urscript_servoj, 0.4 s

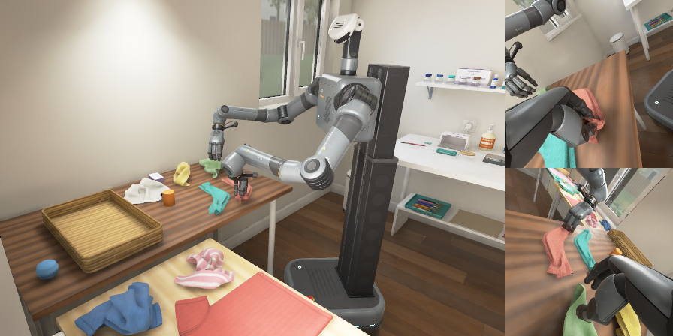R joints 28 46 -18 83 84 -80 -62, 584 -282 841, 0 1 -100, 22 98 1, 40, tips 17 18 124, 26 76 124, 6 75 125, -15 75 121. L joints 30 35 -48 97 79 -66 -58, 470 26 766, -1 -6 -100, 21 98 -7, 0, tips 17 -42 121, 24 -57 124, 6 -58 123, -13 -55 121. Torso joints 661. Base. Camera 510 1284 1378, -6 -93 -36, -100 6 2
servoj([0.4865, 0.7949, -0.3180, 1.4423, 1.4645, -1.3989, -1.0874]) # right
rq_move(148) # right
set_thumb([0.017, 0.018, 0.124]) # right
set_index([0.026, 0.076, 0.124]) # right
set_middle([0.006, 0.075, 0.125]) # right
set_ring([-0.015, 0.075, 0.121]) # right
servoj([0.5266, 0.6130, -0.8362, 1.6963, 1.3846, -1.1577, -1.0183]) # left
rq_move(255) # left
set_thumb([0.017, -0.042, 0.121]) # left
set_index([0.024, -0.057, 0.124]) # left
set_middle([0.006, -0.058, 0.123]) # left
set_ring([-0.013, -0.055, 0.121]) # left
set_torso([0.661])
set_base([0.000, 0.000, 0.0000])

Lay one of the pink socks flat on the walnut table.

set_ring([-0.015, 0.076, 0.121]) # right
servoj([0.6309, 0.5876, -0.9670, 1.7620, 1.1553, -1.2552, -0.7578]) # left
set_thumb([0.019, -0.052, 0.117]) # left
set_index([0.023, -0.050, 0.122]) # left
set_middle([0.006, -0.055, 0.122]) # left
set_base([0.000, 0.000, -0.0004])
